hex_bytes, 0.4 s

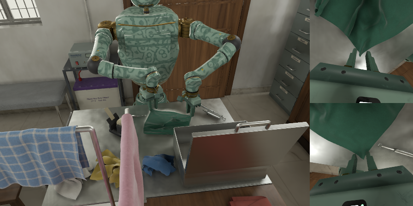R -33 741 967, 0 100 0, -85 0 -53, 27. L 171 742 912, 0 100 0, -44 0 90, 27. Base. Camera 769, -2 59 81, 100 3 0

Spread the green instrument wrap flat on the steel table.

7F980888D800800800C057FE808898800800800C0C800800800
